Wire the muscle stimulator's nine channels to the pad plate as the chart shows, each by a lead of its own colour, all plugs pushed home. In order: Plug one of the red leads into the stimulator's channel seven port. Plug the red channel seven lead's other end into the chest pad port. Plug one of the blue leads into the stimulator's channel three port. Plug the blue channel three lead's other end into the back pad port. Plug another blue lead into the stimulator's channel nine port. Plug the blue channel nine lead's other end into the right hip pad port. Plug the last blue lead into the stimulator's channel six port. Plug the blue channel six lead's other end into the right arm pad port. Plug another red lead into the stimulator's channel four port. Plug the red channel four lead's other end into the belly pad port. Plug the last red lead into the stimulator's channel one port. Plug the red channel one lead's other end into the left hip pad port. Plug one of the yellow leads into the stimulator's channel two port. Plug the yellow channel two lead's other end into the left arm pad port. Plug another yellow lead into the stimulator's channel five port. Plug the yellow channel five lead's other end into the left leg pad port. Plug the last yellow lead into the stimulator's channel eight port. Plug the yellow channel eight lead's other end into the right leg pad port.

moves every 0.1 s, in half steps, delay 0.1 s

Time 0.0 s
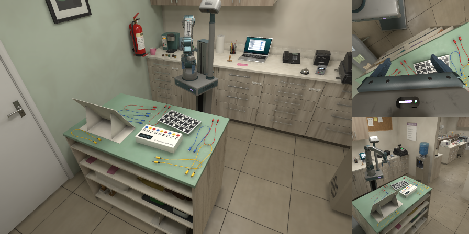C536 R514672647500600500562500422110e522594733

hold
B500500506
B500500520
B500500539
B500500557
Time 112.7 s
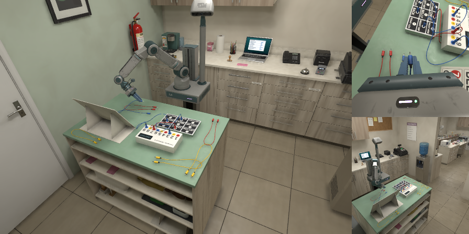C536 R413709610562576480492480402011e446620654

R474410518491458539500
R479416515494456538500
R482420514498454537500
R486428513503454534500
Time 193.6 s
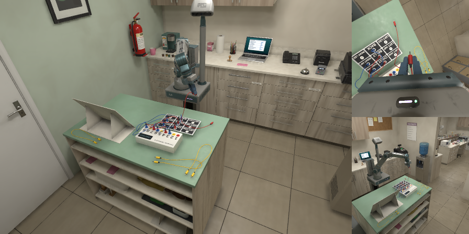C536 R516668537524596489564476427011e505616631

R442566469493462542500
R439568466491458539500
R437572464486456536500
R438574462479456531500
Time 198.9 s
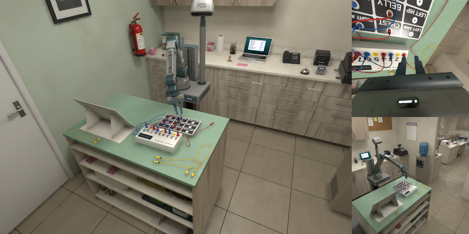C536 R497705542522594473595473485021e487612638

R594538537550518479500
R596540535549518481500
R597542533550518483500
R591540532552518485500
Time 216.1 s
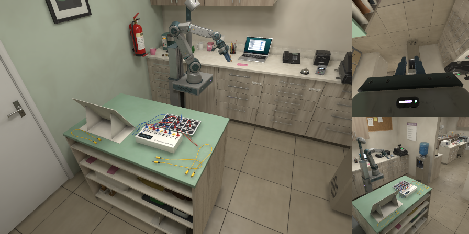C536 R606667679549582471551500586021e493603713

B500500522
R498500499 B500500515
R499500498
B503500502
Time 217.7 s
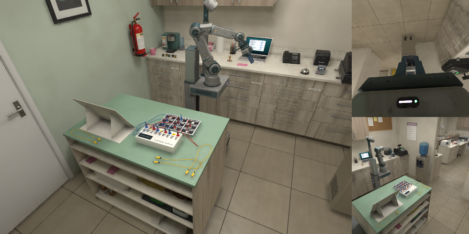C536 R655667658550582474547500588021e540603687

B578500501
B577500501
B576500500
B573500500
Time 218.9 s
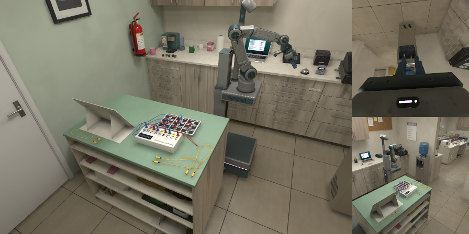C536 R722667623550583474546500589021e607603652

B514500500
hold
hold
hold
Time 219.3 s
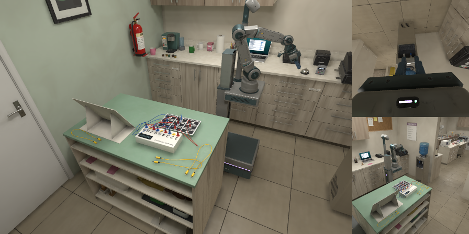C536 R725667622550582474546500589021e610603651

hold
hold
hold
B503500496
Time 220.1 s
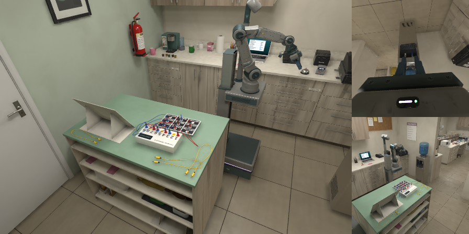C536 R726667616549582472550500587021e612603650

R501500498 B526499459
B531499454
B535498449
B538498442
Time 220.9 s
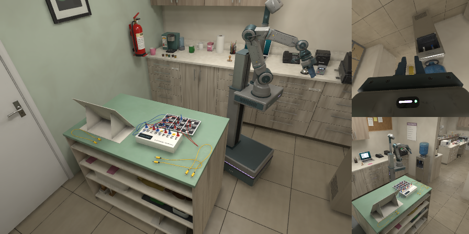C536 R729667573538582458574500567021e631603641

B554496418
B556495415
B558495414
B559495412
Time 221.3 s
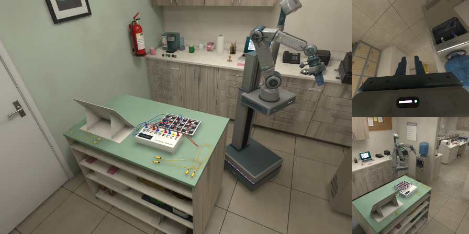C536 R723667542527582450588500548021e644603630

B559495411
B560495409
B560494408
B561494409
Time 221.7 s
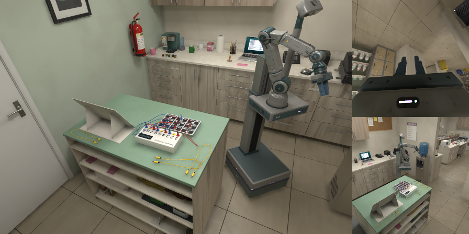C536 R708667510514582445597500524021e654603616

B560494410
B559495414
B557495416
B555495418
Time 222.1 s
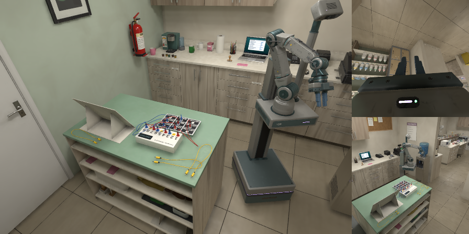C536 R686667484500582443600500499021e660603599

B553495419
B551495424
B548496429
B544496435
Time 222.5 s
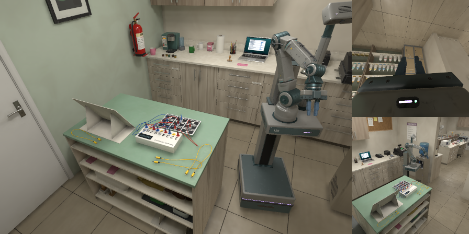C536 R662667465487582445597500477021e661603584

B541497440
B538497446
R500500500 B534498453
B529498458
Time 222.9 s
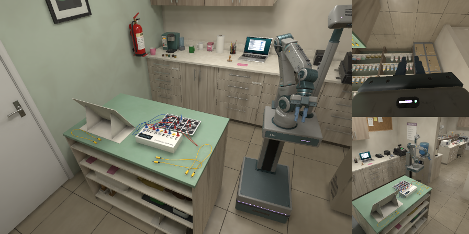C536 R641667456478583448592500461021e660603573

B524498466
B520498472
R502500501 B516499480
B511499487
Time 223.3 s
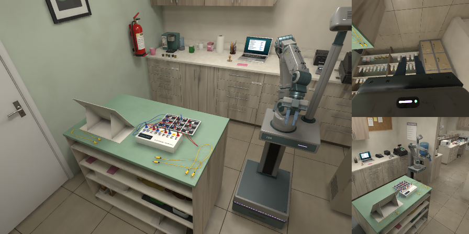C536 R629667452474582450588500453021e659603567

B506499493
B503499497
B505499498
B511499498
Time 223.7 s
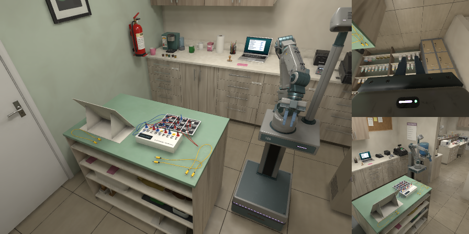C536 R627667451473582450588500452021e658603565

B519499499
B527499502
B533499506
B540500509
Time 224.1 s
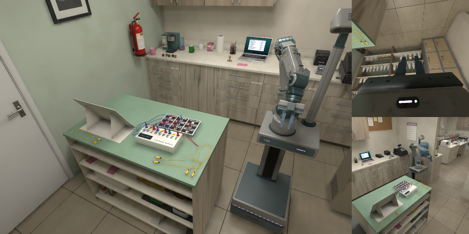C536 R621667443472582451587500450021e654603557

R501500498 B545500511
B551501511
B556501509
B562501509
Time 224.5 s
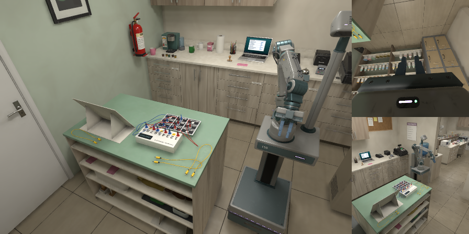C536 R612667426472582451587500450021e644603540

B566502507
B570502507
B573502505
B576502502
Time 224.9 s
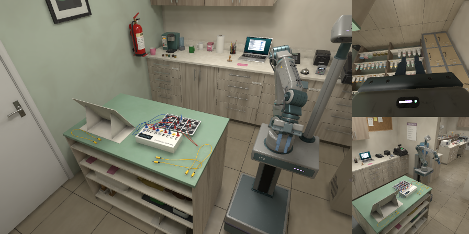C536 R599667401472582450587500451021e631603516

B577502501
B579502500
B579502499
B580502498
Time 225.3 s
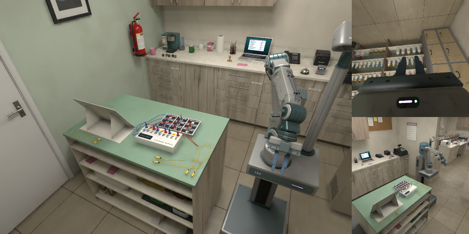C536 R584667374473582450588500452021e615603488

B579501497
B578501496
B575501496
B573501497
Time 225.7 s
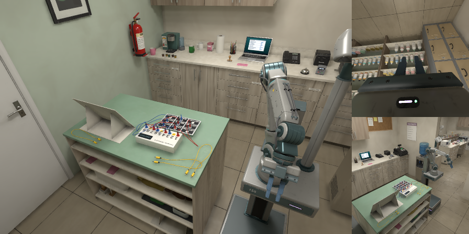C536 R569667346473582450588500452021e600603461

B570501496
B566500496
B562500497
B557500498
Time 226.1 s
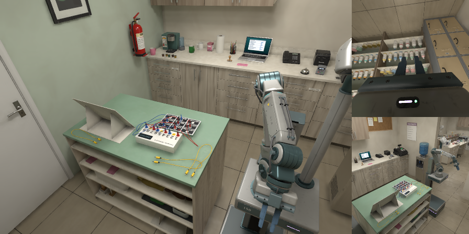C536 R555667323472582451587500451021e587603437

B552500499
B546500499
B540500499
B534500499
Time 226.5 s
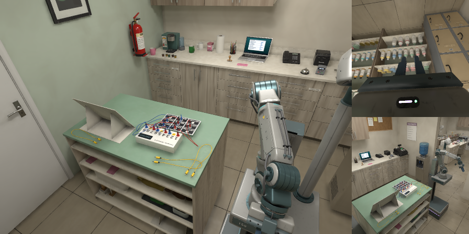C536 R546667306472583451587500451021e578603421

B527500499
B520500500
B513500500
hold
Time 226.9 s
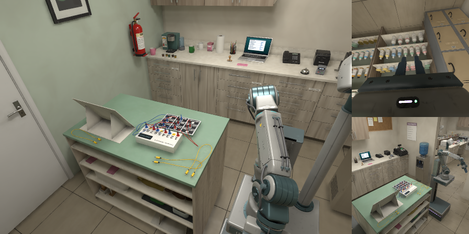C536 R541667299472583451587500451021e574603413

hold
hold
hold
hold
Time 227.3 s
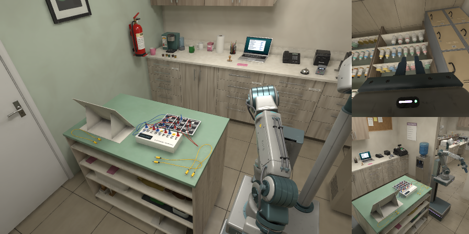C536 R541667299472582451587500451021e574603413

hold
hold
B501500498
B504500494
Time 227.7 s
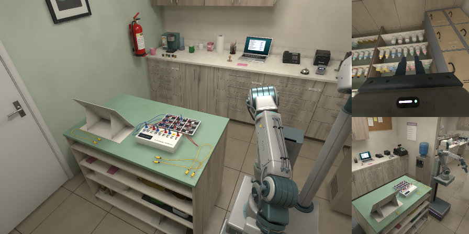C536 R541667299472582451587500451021e574603413

B509500487
B514500478
B519499469
R498500499 B524499462
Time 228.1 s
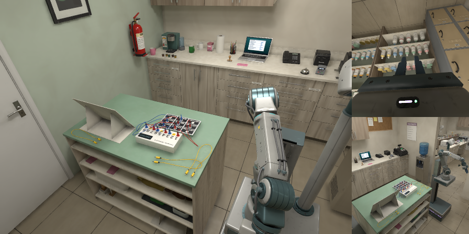C536 R535667297470582452585500447021e572603409

B529499456
B533498451
B538498443
B542497437
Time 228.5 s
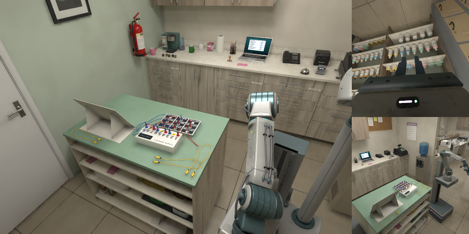C536 R516667294464582456577500436021e569603401

B546497433
B549496427
R498500501 B552496424
B555496420
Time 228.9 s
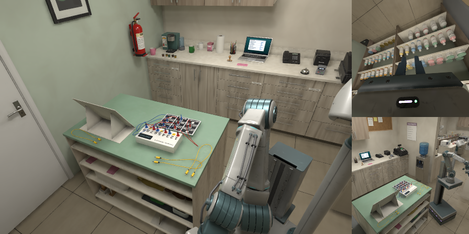C536 R489667295456582464563500422021e561603389

B557495417
B559495414
R499500502 B560495411
B562495412
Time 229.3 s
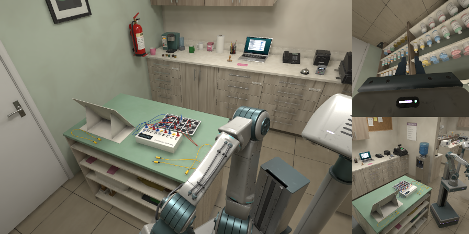C536 R456667303449582476542500409021e549603377

B563494409
B563494408
B562494409
B562494412
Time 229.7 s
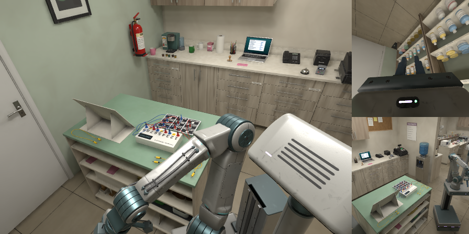C536 R424667320444582490518500402021e533603367

B561494413
B560495415
B557495418
B555495421
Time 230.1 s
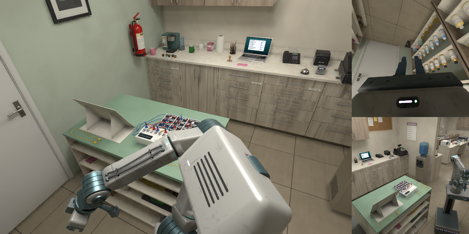C536 R399667342444582504493500400021e516603362

B552495424
B550496430
R500500500 B546496435
B543497440
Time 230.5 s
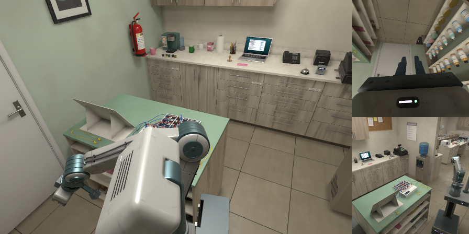C536 R382667366446582515473500404021e501603362

B539497445
B534498453
B529498458
B525498467
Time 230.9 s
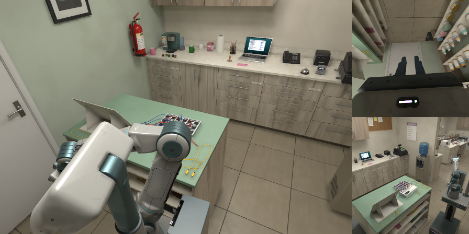C536 R374667385448583523459500409021e491603363

B521499474
B515499481
R501500498 B510499488
B505499492
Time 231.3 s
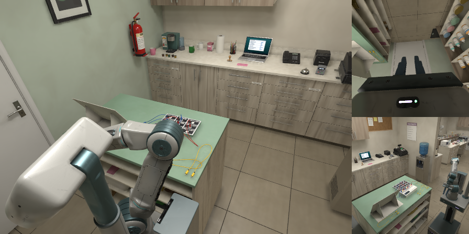C536 R370667394450582526453500412021e485603364

R501500498 B505499497
B512499498
B524499499
B537499502
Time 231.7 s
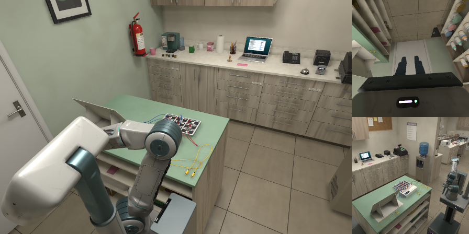C536 R368667397450582527452500413021e482603366

B548500508
B557500510
B563501510
B568501509
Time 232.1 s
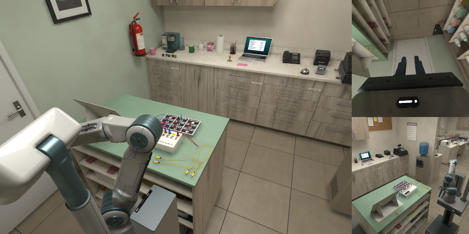C536 R348667408450582527452500412021e463603376

B571501508
B572502506
B570502506
B566502505
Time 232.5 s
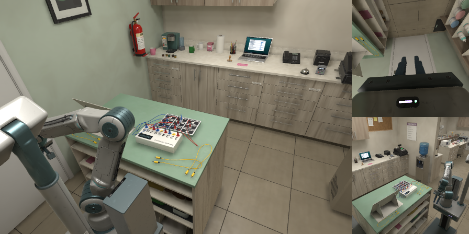C536 R323667420450582527453500412021e438603390

B560502502
B551502501
B541502500
B530502498
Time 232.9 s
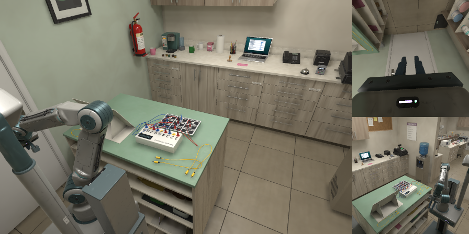C536 R303667430450583526453500412021e419603400

B518502498
hold
hold
hold
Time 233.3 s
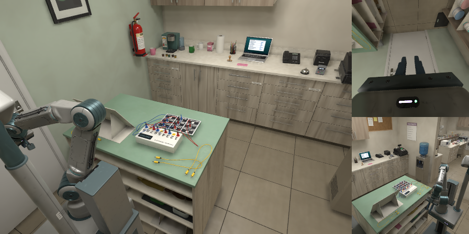C536 R300667432450582526453500412021e415603402

hold
hold
hold
B500500500
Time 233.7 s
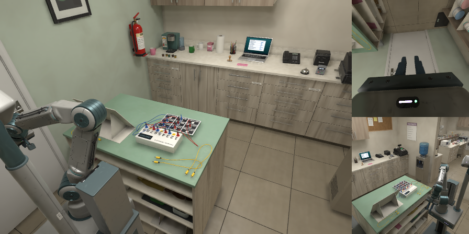C536 R300667432450582526453500412021e415603402

B500500497
B500500492
B500500484
B500500476
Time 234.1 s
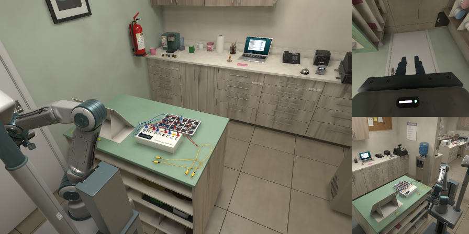C536 R301667433450582527451500413021e415603402

B500500468
B500500462
R501500502 B500500455
B500500449
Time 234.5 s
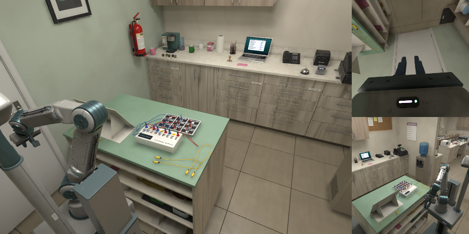C536 R306667442453582532443500418021e417603399

B500500442
B500500437
B501500432
B501500427
